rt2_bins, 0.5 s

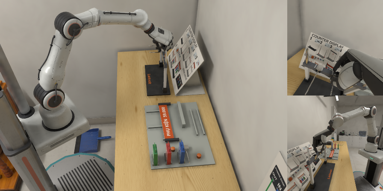R 796 17 242, 14 18 -97, 78 -63 0, 10, tips 19 46 176, 23 92 178, 9 64 89, -14 61 79, -31 59 72. Base. Camera -112 -1056 1168, 42 60 -68, 80 -60 -3

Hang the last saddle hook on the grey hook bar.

0 128 128 128 128 128 128 225 129 123 128 127 129 128 128 128 133 129 124 134 128 126 133 128 128 128
